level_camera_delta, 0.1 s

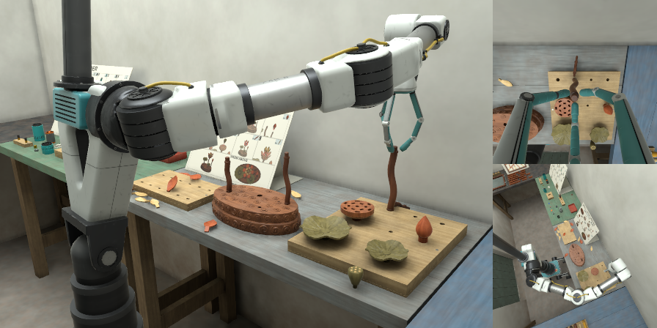R 376 332 1126, 0 100 0, 29 0 -96, 24, tips 0 -19 199, 16 9 200, -16 9 199. Base. Camera 543, -1 31 95, 100 4 0

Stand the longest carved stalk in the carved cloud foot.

R500500500500500500490t500505500i495497500m504497500
